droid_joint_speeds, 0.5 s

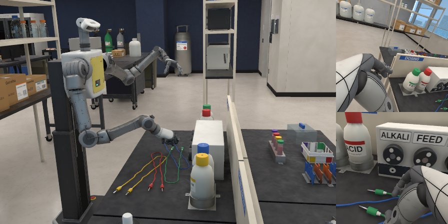R joints 7 13 -26 106 11 -58 49, 587 -94 61, 7 51 -86, 99 -12 2, 18, tips 16 27 122, 18 74 123, 7 47 80, -11 44 71. L joints 10 60 35 94 101 -90 22, 524 553 406, 0 -77 -64, -100 0 0, 104, tips 9 10 133, 25 -112 135, 7 -113 135, -11 -113 131. Torso joints 826. Base. Camera 842 -1920 772, -14 95 -27, 99 14 -3

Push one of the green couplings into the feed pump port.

[0.00, -0.02, 0.00, -0.05, 0.01, 0.02, 0.00, 0.83, 0.000, 0.000, 0.000, 0.000, 0.000, 0.000, 0.000, 0.000, 0.000, 0.000, 0.000, 0.000, 0.00, 0.00, -0.01, 0.01, 0.00, 0.00, 0.01, 0.00, 0.000, 0.000, 0.000, 0.000, 0.000, 0.000, 0.000, 0.000, 0.000, 0.000, 0.000, 0.000, 0.000, 0.000, 0.000, 0.000]
